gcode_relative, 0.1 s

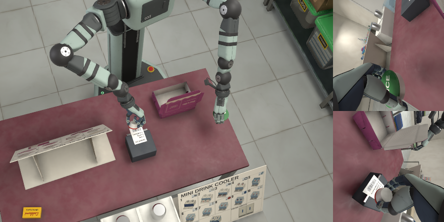R 467 -301 142, 33 -41 -85, 57 80 -17, 32, tips 13 17 104, 19 61 105, 5 62 105, -8 36 48. L 628 73 142, 22 21 -95, -67 74 0, 72, tips 12 7 104, 17 -79 106, 3 -75 106, -11 -75 102. Base. Camera 1097 -746 1876, -31 32 -90, 54 84 11

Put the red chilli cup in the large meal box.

T1 G91 G1 X0.0 Y0.0 Z0.0 A0.0 B0.0 C0.0 S17.4
T2 G91 G1 X3.4 Y6.6 Z-0.3 A-0.1 B0.1 C1.0 S57.3
M100 (base) -5.1 4.8 -1.0
